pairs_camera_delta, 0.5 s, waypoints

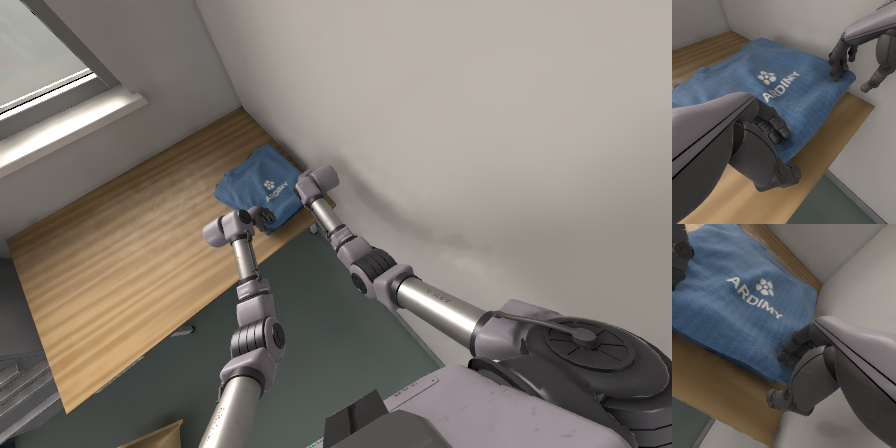R -100 -123 885, 7 37 93, -66 -67 32, 41, tips 15 19 124, 23 74 125, 5 75 125, -13 75 122, -34 75 109. L -239 0 835, 50 36 79, 25 81 -53, 41, tips 15 -19 124, 23 -75 125, 5 -75 125, -14 -80 121, -34 -75 110. Base. Camera 875, 0 -36 -93

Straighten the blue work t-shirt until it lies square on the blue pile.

R: position x=+6 y=+6 z=-5 rotation rx=-6.1 ry=+4.6 rz=-1.7 grip=+1 thumb thumb_x=+0 thumb_y=+0 thumb_z=+0 index index_x=+0 index_y=+1 index_z=+0 middle middle_x=+0 middle_y=+1 middle_z=+0 ring ring_x=+0 ring_y=-1 ring_z=+0 little little_x=+0 little_y=+0 little_z=+0 | L: position x=+6 y=+7 z=-5 rotation rx=-6.3 ry=+3.5 rz=-1.1 grip=-1 thumb thumb_x=+0 thumb_y=+1 thumb_z=+0 index index_x=+0 index_y=+0 index_z=+0 middle middle_x=+0 middle_y=+0 middle_z=+0 ring ring_x=+0 ring_y=+6 ring_z=+1 little little_x=+0 little_y=+0 little_z=+0 | base forward=+0 left=+0 turn_left=+0.0
